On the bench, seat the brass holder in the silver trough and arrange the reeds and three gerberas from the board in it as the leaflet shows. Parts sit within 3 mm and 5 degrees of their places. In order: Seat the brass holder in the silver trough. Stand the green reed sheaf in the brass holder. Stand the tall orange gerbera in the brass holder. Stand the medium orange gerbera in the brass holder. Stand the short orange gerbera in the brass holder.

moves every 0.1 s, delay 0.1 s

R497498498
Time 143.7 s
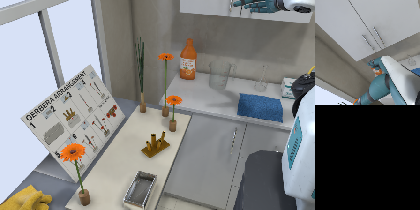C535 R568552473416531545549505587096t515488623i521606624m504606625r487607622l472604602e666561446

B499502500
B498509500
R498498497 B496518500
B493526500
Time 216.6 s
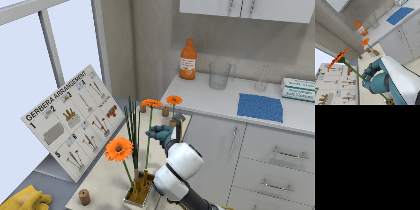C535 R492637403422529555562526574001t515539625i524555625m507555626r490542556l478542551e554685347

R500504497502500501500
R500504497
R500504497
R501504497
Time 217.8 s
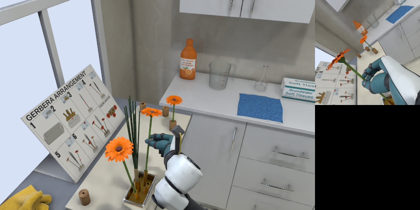C535 R491644401421528555561525575001t515539625i524555625m506554626r490543556l478542551e557690344

R500504497
R500504497
R500504497
R501504498
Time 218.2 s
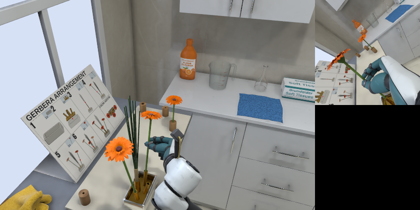C535 R491646400421528555561525575001t516539625i524555625m506554625r490543556l478542551e558691343

R501503498
R500503497
R500503497
R500504497
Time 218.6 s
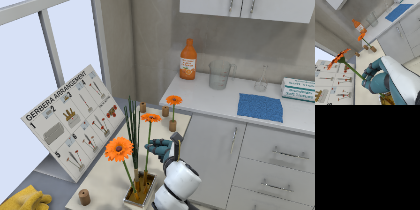C535 R490649399421528555561525575001t516539625i524555625m506554625r490543556l478542551e559693343

R501504497
R501504497
R501504497
R500502497
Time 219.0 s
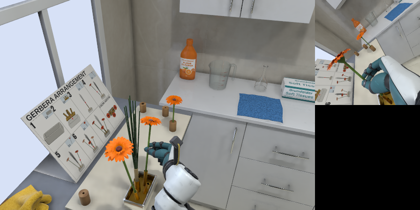C535 R490651399421528555561525575001t516539625i524555625m506554625r490543556l478542551e560694342

R500500498
Rt500512497i498494498
hold
hold
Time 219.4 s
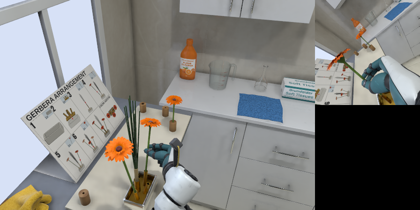C535 R490652399421528555561525575001t516539625i523555625m506554625r490543556l478542551e560694342

Rt500510496i499495498m500494497
Rt500504499i500498499m500498499
Rt500499500i500501500m500501500
Rt500497500i500503500m500503500
Rt500495500i500505500m500505500
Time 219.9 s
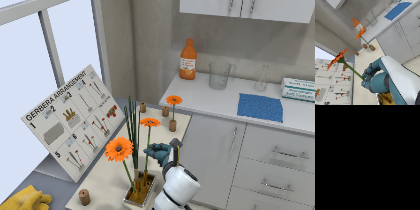C535 R490652399421528555561525575005t516536625i523557625m506556626r490543556l478542551e560694342

Rt500484499i500515500m500515500r500500503l500499501
Rt500483499i500515500m500516500r500498506l501498505
Rt500488499r500499504l500499504
Rr500498506l500499503
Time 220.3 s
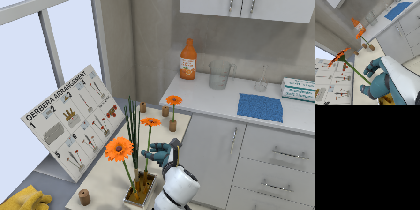C535 R490652398421528555561525575037t515521624i523573625m507572625r490542561l478540555e560695342

Rr500498503l501498503
Rr500498503l501498503
Rr500500502
R502498498r500500502
R508497496l500501501
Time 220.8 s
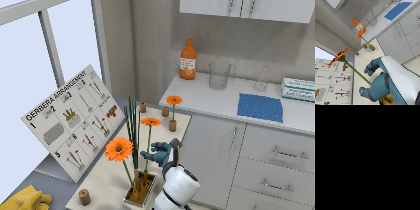C535 R490652398421528555561525575038t515520624i523573625m507573626r490540565l479538558e561695342

R517496494501501499500
R525497501503504499500l500501501
R530500512504507498500l500500501
R527503528505509498500
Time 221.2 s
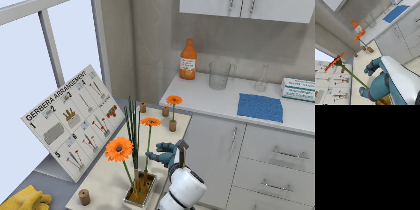C535 R499652400425527560565522572038t515520624i523573625m507573625r490540566l479539559e566697346

R521505540505510497500
R515507546505509497500
R512507547505508497500
R511507546505508497500
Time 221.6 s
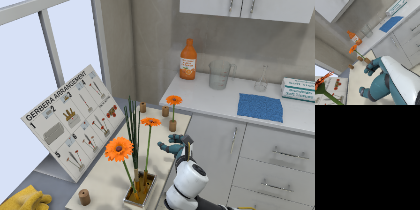C535 R506655416433526570574515566038t515520624i523573625m507573625r490540566l479539559e577693360

R512507546504507497500
R514507546504506497500
R517507545505506497500
R518506541505506498500
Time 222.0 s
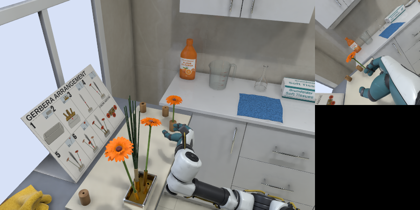C535 R511659436441524577580508559038t515520624i523573625m507573625r490540566l479539559e585686371

R518505537504505498500
R516502531504504498500
R514501525503503498500
R511501518502503499500
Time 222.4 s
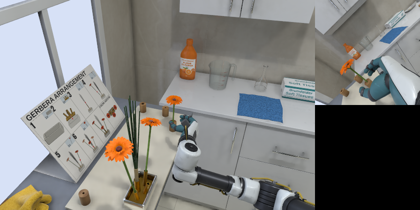C535 R518661451447520582584502554038t515520624i523573625m507573625r490540566l479539559e591681376

R508500513502502500500
R505499507
hold
hold
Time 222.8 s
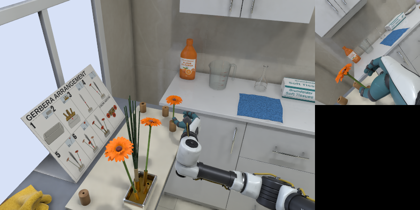C535 R520662457449519584585500552038t515520624i523573625m507573625r490540566l479539559e593680378

hold
R498499504t500505500i500495500m500495500
R495500510500501500500
R492501514i500495500m500494500
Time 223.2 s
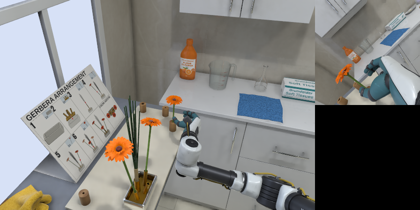C535 R520662458449519584586500552034t516522624i523571625m507571626r490540566l479539559e590680377

R491502516t499504500i500495500m500495500
R491501515t499504500
R493501512t499500500i501500500m500499500
R496500508t500504499i500498499m500497499r500500499l500500499
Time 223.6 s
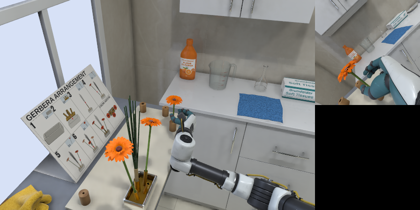C535 R516663465450519584586500551023t515527624i523565625m506565626r490540566l479539559e582680374

R498499504t501500500i500499500m500499500r499500500l501500500
R500498501t501504499i500497499m500498499r500500499
Rt501507499i500496500m500497499r500500498l500501498
Rt500500501i500501500m500501500r500500501l500500501
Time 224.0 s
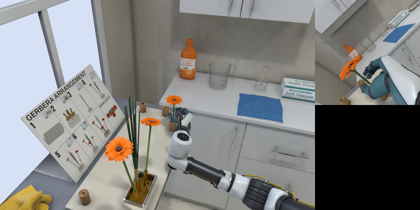C535 R514664467450519584586500551019t515529624i524564625m506563625r490540566l479539559e581680374

Rt499498501r500500501l500500501
hold
Rt500505500i500496500m500496500
Ri500496500
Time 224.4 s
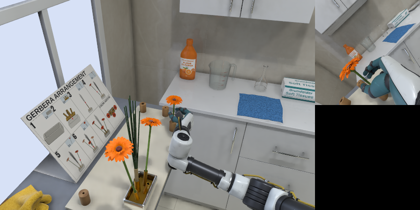C535 R515664467450519584586500551020t515529624i524565625m506564625r490540566l479539560e581680374

R501497500i500496500m500495500
Rt500505500i500496500m500495500
Rt500504500i500496500m500496500
R501498498t499504500i500496500m500495500
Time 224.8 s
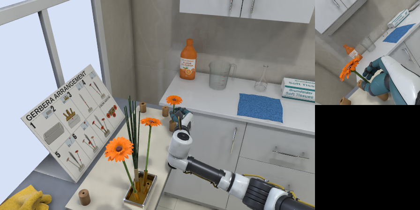C535 R514664467450519584586500551006t515537624i524558625m507557625r490540566l479539560e580679374

Rt500505500i500496500m500495500
Rt499500500i500496500m499500500
Ri500495500m500501499
Rt500505499i500499500m500497499
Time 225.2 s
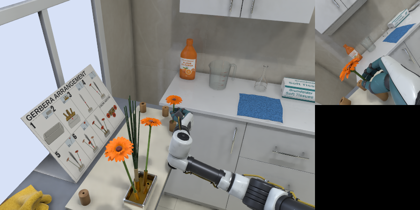C535 R514664467450519584586500551004t515536625i524555626m506556625r490540566l479539560e581679374

Rt501511497i499498499m500494499r500500498l500500499
Rt501516495i499497498m499493498r500500497l501500497
Rt501514495i499495498
Ri499495498r500500497l501501497
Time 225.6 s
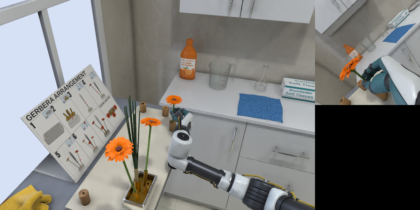C535 R514664467450519584586500551001t515539625i524556626m506555626r490540564l479539558e581680374

R502495499501499500500t501512496m500493497r500500497l501500497
R502491499
R502484498m500493496r500500497l500500498
R501480498
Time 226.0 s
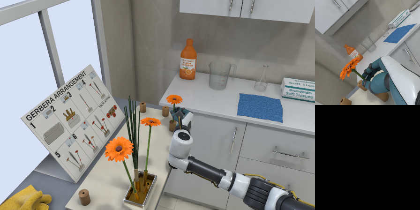C535 R515661467449519584585500552001t515539625i524555625m507555626r490540561l479539554e581679375

R501476498r500501497l500500498
R501475499
R502477499m499493497l500501498
R502482498
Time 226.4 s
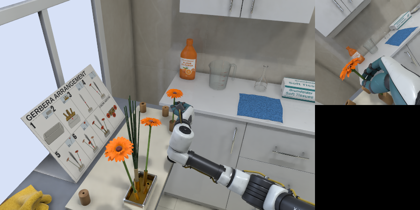C535 R515652467449519584585500552001t515539625i524555625m506555625r491540558l479539552e580676376

R501489498r499501499
hold
hold
Rr500501499l500501499
